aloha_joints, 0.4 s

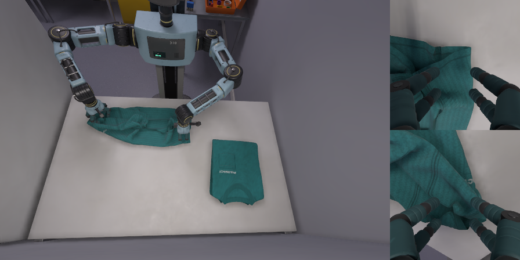R joints 117 73 -123 109 95 -81 80, 439 -353 103, 0 0 -100, 68 -73 0, 44, tips 19 -30 131, 19 30 131, -19 30 131, -19 -30 131. L joints 94 27 -103 84 -85 79 61, 517 99 75, 0 0 -100, 100 8 0, 43, tips 19 30 131, 19 -30 131, -19 -30 131, -19 30 131. Torso joints 650. Base. Camera 963 75 1056, -43 9 -90, 1 100 9
[1.642, 0.467, -1.796, 1.471, -1.485, 1.382, 1.064, 0.39, 0.019, 0.030, 0.131, 0.019, -0.030, 0.131, -0.019, -0.030, 0.131, -0.019, 0.030, 0.131, 2.035, 1.282, -2.140, 1.900, 1.652, -1.409, 1.400, 0.39, 0.019, -0.030, 0.131, 0.019, 0.030, 0.131, -0.019, 0.030, 0.131, -0.019, -0.030, 0.131, 0.650, 0.000, 0.000, 0.000]

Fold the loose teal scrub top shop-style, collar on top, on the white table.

[1.615, 0.421, -1.799, 1.366, -1.485, 1.370, 1.105, 0.39, 0.019, 0.030, 0.131, 0.019, -0.030, 0.131, -0.019, -0.030, 0.131, -0.019, 0.031, 0.131, 2.011, 1.256, -2.126, 1.853, 1.662, -1.401, 1.680, 0.39, 0.019, -0.030, 0.131, 0.019, 0.031, 0.131, -0.019, 0.030, 0.131, -0.019, -0.030, 0.131, 0.650, 0.000, 0.000, 0.000]
